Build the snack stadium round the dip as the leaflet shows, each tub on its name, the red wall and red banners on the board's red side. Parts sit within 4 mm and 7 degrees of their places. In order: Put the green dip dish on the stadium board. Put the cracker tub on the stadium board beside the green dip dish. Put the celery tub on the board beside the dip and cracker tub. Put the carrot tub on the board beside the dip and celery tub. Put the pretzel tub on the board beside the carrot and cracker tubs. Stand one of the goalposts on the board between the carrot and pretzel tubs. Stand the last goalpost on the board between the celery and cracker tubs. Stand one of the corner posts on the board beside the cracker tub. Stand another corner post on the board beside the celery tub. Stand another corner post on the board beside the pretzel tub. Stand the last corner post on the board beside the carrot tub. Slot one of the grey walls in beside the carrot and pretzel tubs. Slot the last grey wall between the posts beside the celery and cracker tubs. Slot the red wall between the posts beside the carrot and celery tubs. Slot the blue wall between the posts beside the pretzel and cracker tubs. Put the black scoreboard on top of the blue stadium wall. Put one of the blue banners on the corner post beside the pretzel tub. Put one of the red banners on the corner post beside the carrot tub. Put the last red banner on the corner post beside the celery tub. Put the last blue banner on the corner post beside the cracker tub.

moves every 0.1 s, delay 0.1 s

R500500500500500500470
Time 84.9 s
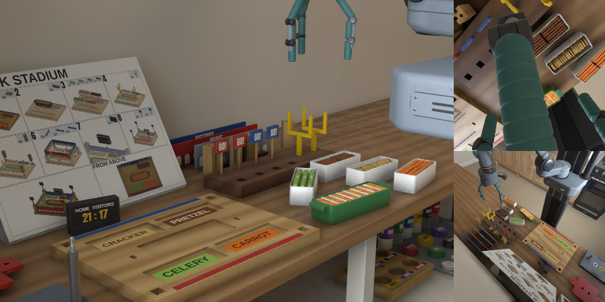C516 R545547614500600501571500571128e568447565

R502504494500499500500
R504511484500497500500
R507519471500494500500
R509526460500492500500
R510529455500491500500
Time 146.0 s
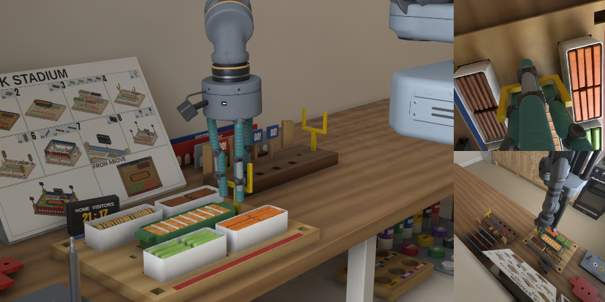C516 R502594532503600504597498474029e519465527

hold
hold
hold
R500488500
R499475499
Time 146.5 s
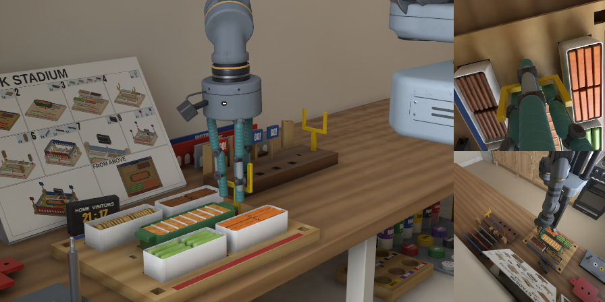C516 R502592532503600504597498474029e520463527

R499462498e518471497
R499455499
R502460506
R507471516
R514483532
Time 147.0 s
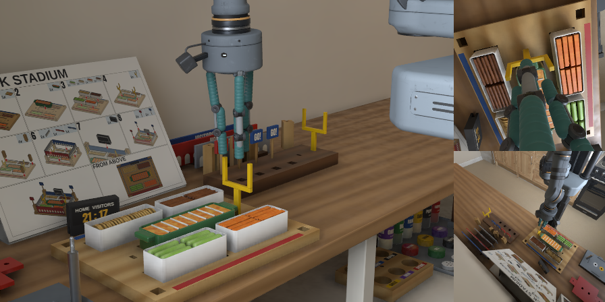C516 R503572534503600504597498474029e533449528

R519494544
R522499549500499500500
R522499550
R522499549500500500500
R522499549500500500500
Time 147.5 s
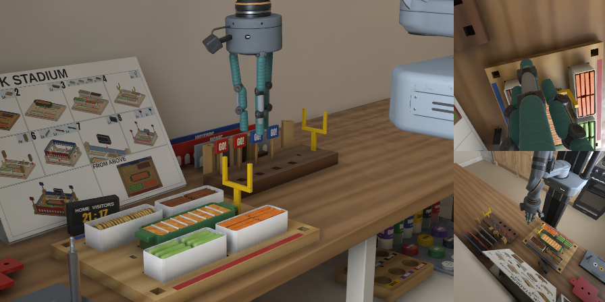C516 R513570557503600504597498475029e541448540

R521499549
R521499550
R521499549
R522499549
R522499550500499501500
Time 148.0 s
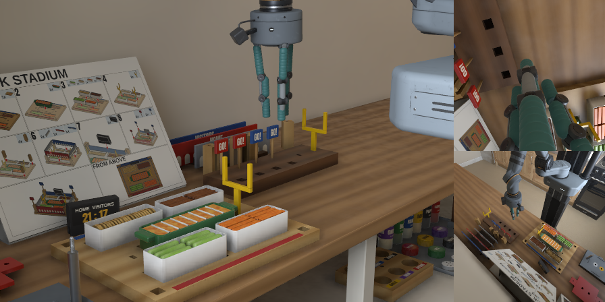C516 R525569584503600503597498475029e551450556

R522500549
R521499549
R521499549
R521499549
R521499549
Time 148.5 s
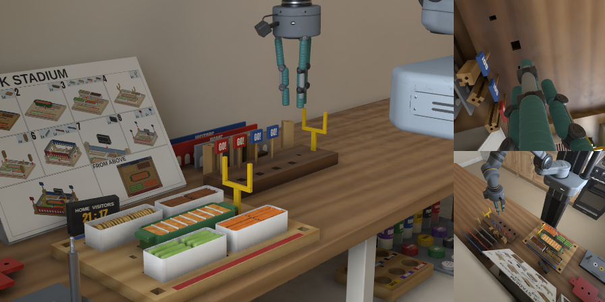C516 R538569614502600503597499476029e562458574

R522499550
R520501547
R517507540501499501500
R512513531
R507516518501500500500
